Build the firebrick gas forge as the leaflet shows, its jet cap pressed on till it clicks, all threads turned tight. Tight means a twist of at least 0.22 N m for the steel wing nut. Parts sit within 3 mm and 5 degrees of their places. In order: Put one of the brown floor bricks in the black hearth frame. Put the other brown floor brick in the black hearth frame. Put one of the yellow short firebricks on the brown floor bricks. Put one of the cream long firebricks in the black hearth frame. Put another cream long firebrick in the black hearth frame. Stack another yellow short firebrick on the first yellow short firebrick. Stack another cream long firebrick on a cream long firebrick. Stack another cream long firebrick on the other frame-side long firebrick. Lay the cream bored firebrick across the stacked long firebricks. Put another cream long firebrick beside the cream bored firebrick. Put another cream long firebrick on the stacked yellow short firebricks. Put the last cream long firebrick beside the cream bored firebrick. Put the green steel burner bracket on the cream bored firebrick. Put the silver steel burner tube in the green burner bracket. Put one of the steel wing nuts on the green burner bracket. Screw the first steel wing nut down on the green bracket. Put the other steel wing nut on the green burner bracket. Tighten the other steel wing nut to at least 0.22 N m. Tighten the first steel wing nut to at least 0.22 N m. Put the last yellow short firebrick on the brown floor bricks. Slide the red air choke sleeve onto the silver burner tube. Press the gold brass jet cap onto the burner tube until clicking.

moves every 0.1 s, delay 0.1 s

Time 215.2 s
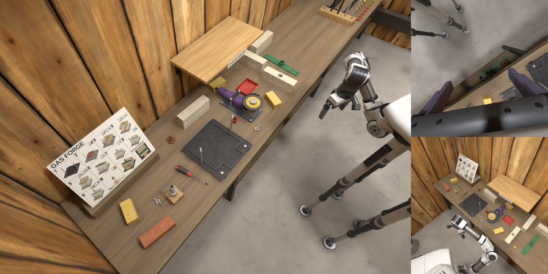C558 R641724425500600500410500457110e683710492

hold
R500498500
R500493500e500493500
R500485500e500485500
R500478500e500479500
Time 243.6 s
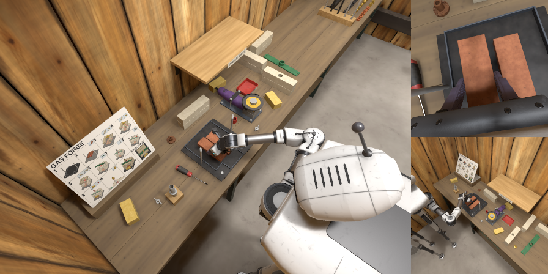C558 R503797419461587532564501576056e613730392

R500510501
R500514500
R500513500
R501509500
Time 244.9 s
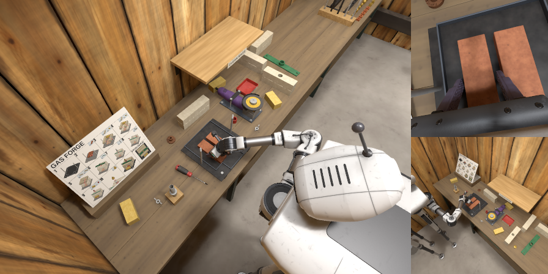C558 R503805420462587532564499577066e613734392

R499495501507500495500
R499495501509500493500
R499495501508500493500
R499495501508500493500
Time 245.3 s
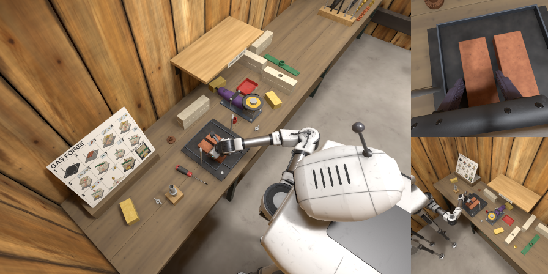C558 R502803420468586540563487576064e608731395

R499495501508500493500
R499495501508500493500
R499494501508501494500
R501496503505500496500
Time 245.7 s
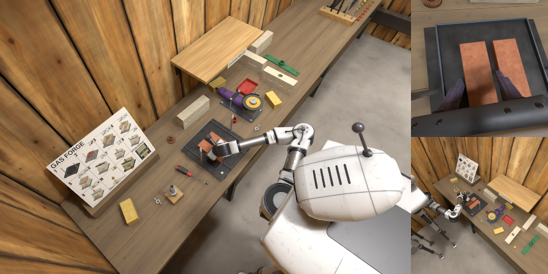C558 R502800421477583550561472574064e601727398

R504499505
R506500507
R507500508
R506500507
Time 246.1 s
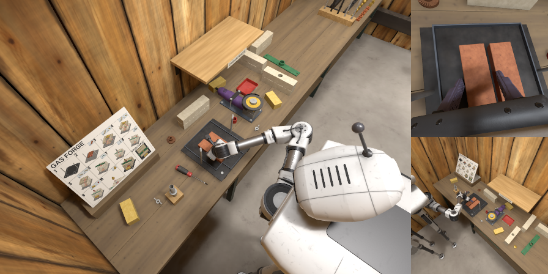C558 R503800422478582553561469573064e603727397

R504500505
hold
hold
hold
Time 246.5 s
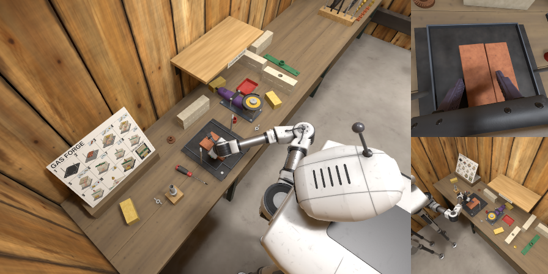C558 R504800424478582553561469573064e604726397

R500490500
R499478499500500501500
R500467499498500505500
R501461499495500509516
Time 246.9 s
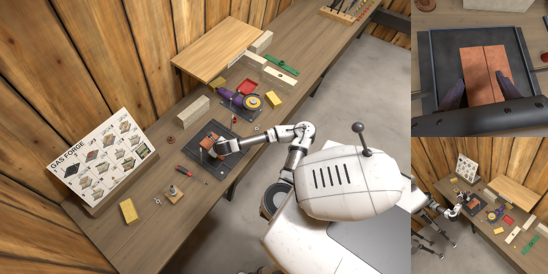C558 R504793424477582552561470573064e606722395

R493456501492501512500e518486487
R482455502490503513500e504490495
R470460500489505511500e489494506
R462467496489506509500e476493513
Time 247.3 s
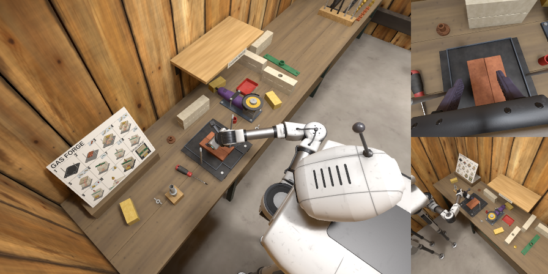C558 R499775424465583543567490574079e609718393

R456476489489507507500e465495518
R454483481489507505500e460494518
R455491474490506503500e455496517
R457497469492505501500
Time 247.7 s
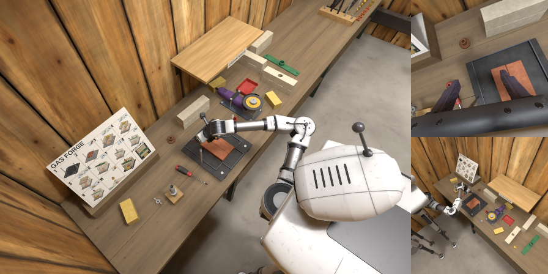C558 R481765418461586533574509567080e592716400

R458502465493505500500
R460505463493504498500
R462506462494503497500
R463507462495503497500
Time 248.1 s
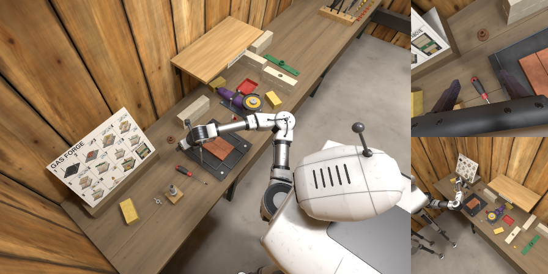C558 R463766402464590525578514560080e570714404

R463508462495503497500
R462508461495502496500
R462508461495502495500
R463508461495502495500
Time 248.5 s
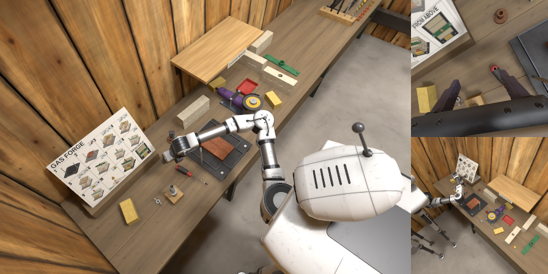C558 R447770386470593520581514556080e547713403

R464508462495501495500
R463509462496501495500
R463509462496501495500
R463509461496501495500
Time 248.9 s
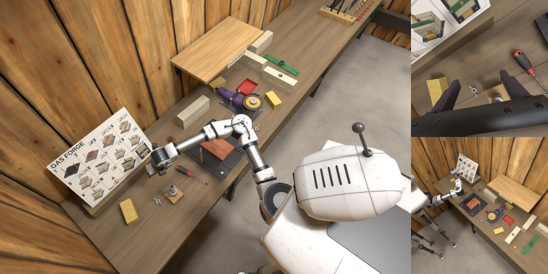C558 R431773369478597514584511553080e524715396

R464509462496501494500
R463509461496501494500
R463510462496501494500
R464511462496501494500
